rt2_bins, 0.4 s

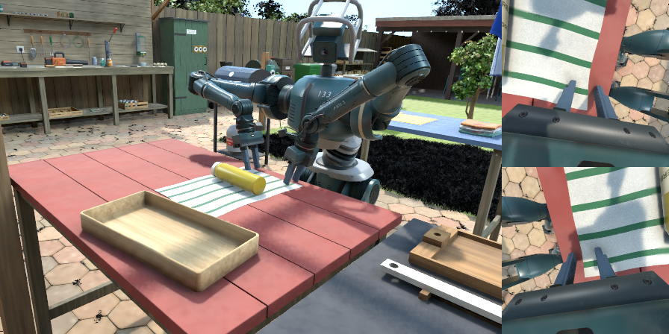R 300 -94 815, 2 31 -95, 100 -1 2, 35. L 300 87 815, 1 -31 -95, -100 1 -1, 36. Base. Camera 1217 791 1222, -68 -66 -31, -71 71 4

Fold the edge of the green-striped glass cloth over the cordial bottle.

0 135 128 130 127 128 128 254 136 127 127 129 128 130 255 128 128 128
